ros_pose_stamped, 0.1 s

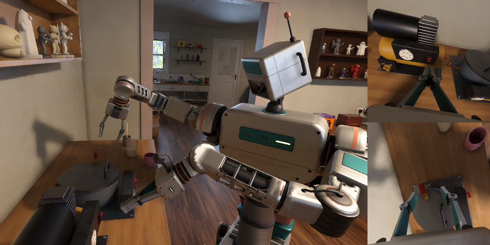R 363 -664 1111, 7 -36 -93, -65 70 -31, 72. L 631 -248 1061, 57 -61 -56, -73 -68 0, 0. Camera 1011 189 1491, -80 -53 -28, -56 82 5
right_pose: {position: {x: 0.3633, y: -0.6645, z: 1.1109}, orientation: {x: 0.345, y: -0.921, z: 0.182, w: 0.030}}
right_gripper: {position: 0.0724}
left_pose: {position: {x: 0.6312, y: -0.2479, z: 1.0613}, orientation: {x: 0.810, y: -0.352, z: 0.430, w: 0.187}}
left_gripper: {position: 0.0000}

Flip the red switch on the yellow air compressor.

right_pose: {position: {x: 0.3633, y: -0.6642, z: 1.1113}, orientation: {x: 0.345, y: -0.920, z: 0.181, w: 0.030}}
left_pose: {position: {x: 0.6433, y: -0.2578, z: 1.0543}, orientation: {x: 0.819, y: -0.339, z: 0.428, w: 0.178}}
left_gripper: {position: 0.0003}
